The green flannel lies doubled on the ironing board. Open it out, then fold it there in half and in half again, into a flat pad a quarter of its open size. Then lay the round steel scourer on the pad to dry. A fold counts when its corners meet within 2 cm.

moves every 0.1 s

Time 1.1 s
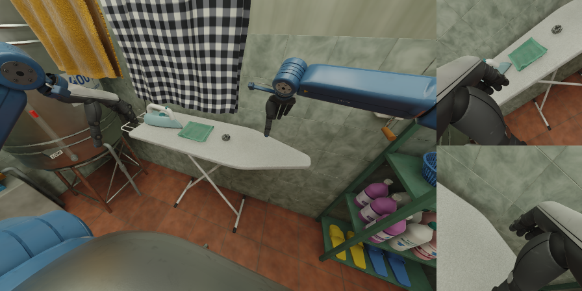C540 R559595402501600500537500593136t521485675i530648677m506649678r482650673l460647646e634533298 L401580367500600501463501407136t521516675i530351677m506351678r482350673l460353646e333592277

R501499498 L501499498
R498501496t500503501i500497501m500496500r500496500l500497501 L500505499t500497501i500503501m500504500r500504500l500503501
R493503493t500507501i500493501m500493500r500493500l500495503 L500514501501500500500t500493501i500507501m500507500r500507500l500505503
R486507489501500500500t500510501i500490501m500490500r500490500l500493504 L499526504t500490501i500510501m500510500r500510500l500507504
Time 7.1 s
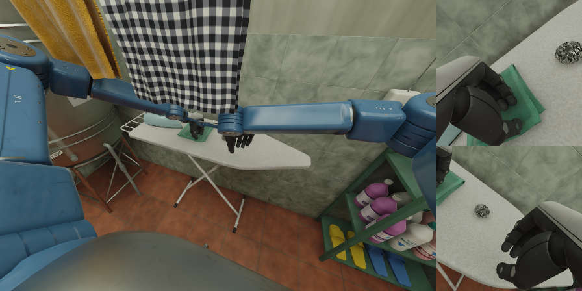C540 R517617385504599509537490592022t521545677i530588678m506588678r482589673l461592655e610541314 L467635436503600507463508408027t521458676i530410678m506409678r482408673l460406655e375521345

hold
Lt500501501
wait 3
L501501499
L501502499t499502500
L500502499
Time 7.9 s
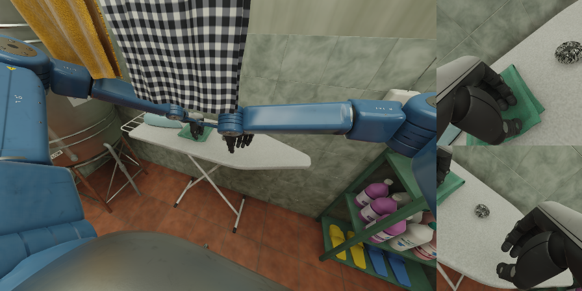C540 R517617385504599509537490592022t521545677i530588678m506588678r482589673l461592655e610541314 L467635436503600507463508408027t521458677i530410678m506409678r482408673l460406655e376521345

Lt500502500
hold
hold
L500501489i500499500
L501501479500501500500m500501500
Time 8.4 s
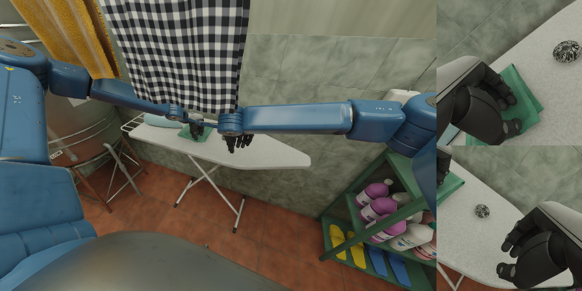C540 R517617385504599509537490592022t521545677i530588678m506588678r482589673l461592655e610541314 L467636433503600507463508408027t521457676i530409678m506409678r482408673l460406655e375521344

L501501471500502500500
L501500466500502500500
L501500464500502500500t501503501
L502500464i500501500m499501500
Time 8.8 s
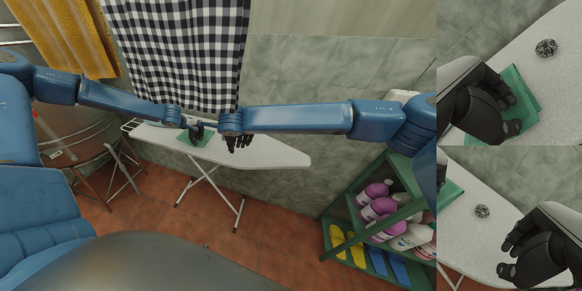C540 R517617385504599509537490592022t521545677i530588678m506588678r482589673l461592655e610541314 L467636422503600508460509409027t521458676i530409678m506409678r482408673l460406655e368524340

L502501465499502500500
L502501466499502500500
L501501470499502500500
L501499475
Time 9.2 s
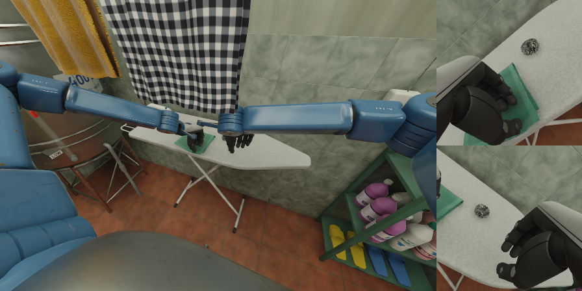C540 R517617385504599509537490592022t521545677i530588678m506588678r482589673l461592655e610541314 L468636409503600509458509410027t521458677i530409678m505409678r482408673l460406655e361527335

L501490485m501501500
L499480494
L491469501499502500500t501500500m501500500
L483465503499503500500t500498500
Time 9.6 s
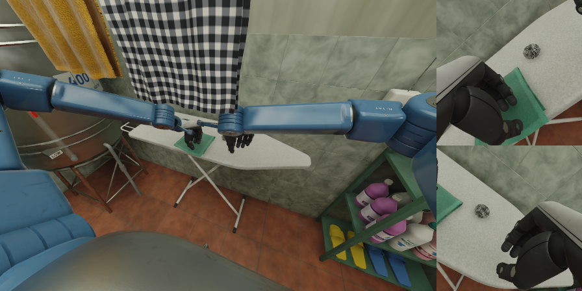C540 R517617385504600509537490592022t521545677i530588678m506588678r482589673l461592655e610541314 L466629406504600508457509410028t522460677i530410678m506410678r482408673l461406655e357525330

R500498498 L482469504499503500500m500499500
L485478503e490500488
L492488502500501501500e495502495
Le501498501
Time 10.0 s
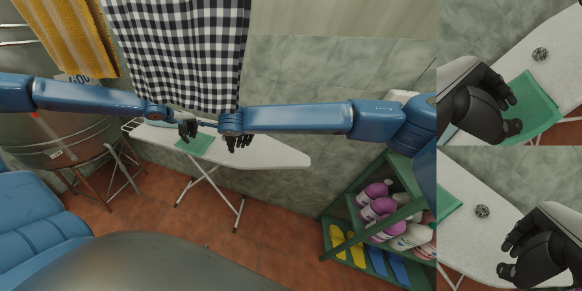C540 R517617385504599509537490592022t521545677i530588678m506588678r482589673l461592655e610541314 L460619408504600507454508412027t522458677i530410678m506409678r482408673l461406655e351526323

hold
hold
hold
hold
hold
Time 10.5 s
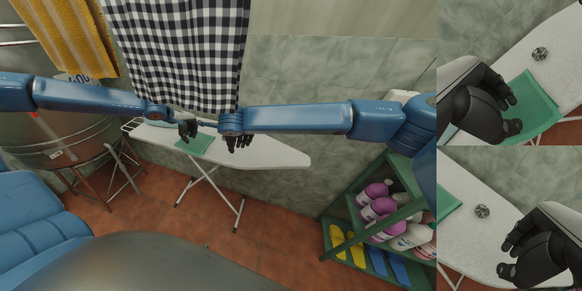C540 R517617385504599509537490592022t521545677i530588678m506588678r482589673l461592655e610541314 L460619408504600507454508412027t522458677i530410678m506409678r482408673l461406655e351526323

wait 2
L500498499
L497497500
L493496502
L490495504501499501500
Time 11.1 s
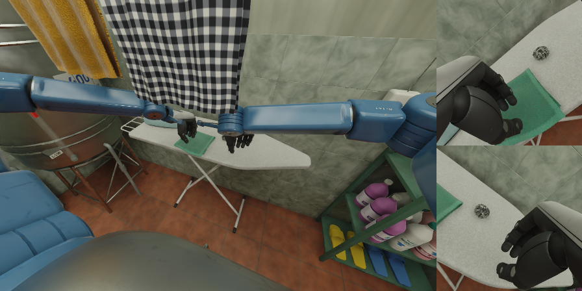C540 R517617385504599509537490592022t521545677i530588678m506588678r482589673l461592655e610541314 L458619409503600507454508412027t522458677i530410678m506409678r482408673l461406655e351526322

L486494505502499501500
L482494506502499501500
L479493508502498502500
L477493509
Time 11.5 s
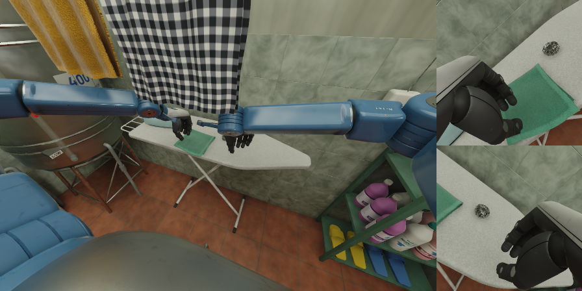C540 R517617385504599509537490592022t521545677i530588678m506588678r482589673l461592655e610541314 L451617412502599510456510411027t522458677i530410678m506409678r482408673l461406655e347530318

L475493509501498502500
L473494508501498502500
L472494507501499502500
L472496507501499502500
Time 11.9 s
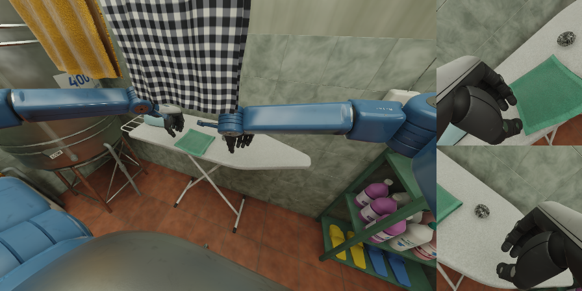C540 R517617385504599509537490592022t521545677i530588678m506588678r482589673l461592655e610541314 L439615416500599511457510410027t522458677i530410678m506409678r482408673l461406655e341539311

L474497506
L477499504500500501500
L479501503500501501500
L481503502499502501500
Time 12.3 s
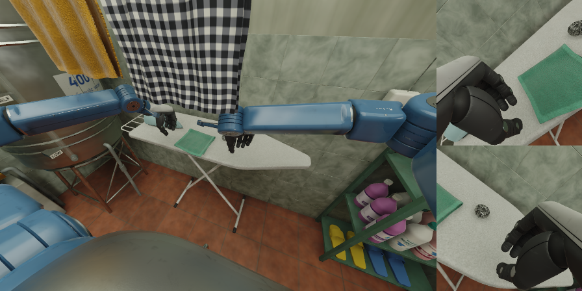C540 R517617385504599509537490592022t521545677i530588678m506588678r482589673l461592655e611541314 L429615419499599512457510410027t522458677i530410678m506409678r482408673l461406655e337554306

L485504502499503500500e498519496
Re499504501 L489505501499504500500e500521498
L493506500499504500500e502523500
L497506501499505499500e504524502
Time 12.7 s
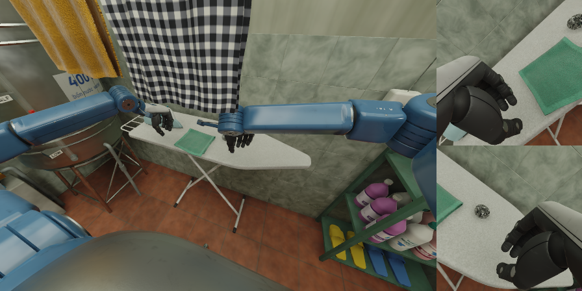C540 R517616385504599509537490592022t521544677i530588678m506588678r482589673l461592655e611541314 L424617420500599510453509412027t522458677i530410678m506409678r482408673l461406655e337566304

L500509499499506499500e505523503
L503507499499506499500e506525504
L506505499499506499500e508527506
L508505499500506499500e509527506
